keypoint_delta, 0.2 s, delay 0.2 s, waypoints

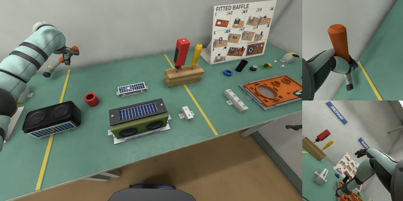R 456 314 195, -23 57 78, -16 -82 55, 81, tips 13 -21 97, 18 100 98, 3 100 99. L -447 351 516, -32 94 -10, 30 0 -95, 0, tips 12 -47 98, 18 -40 102, 5 -43 103. Base. Head 2 37. Camera 435, -1 80 61, 100 1 0

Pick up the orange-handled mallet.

R499499499502501499501501500t499499500i500500500m500500500 L512445484489496502492496503t507475479i499519488m500512493 B500500500
